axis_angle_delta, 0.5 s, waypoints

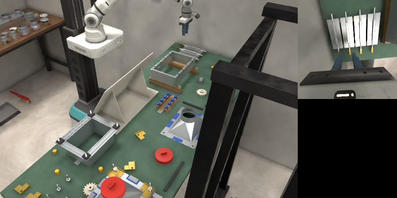R 607 346 157, 0 0 -100, 4 -100 0, 30. Base. Camera 1487 -1244 1051, -46 61 -64, 80 60 -1

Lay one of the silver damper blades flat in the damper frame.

position: 5.0 6.1 -9.0; rotation: 0.05 -0.11 0.99 1.8
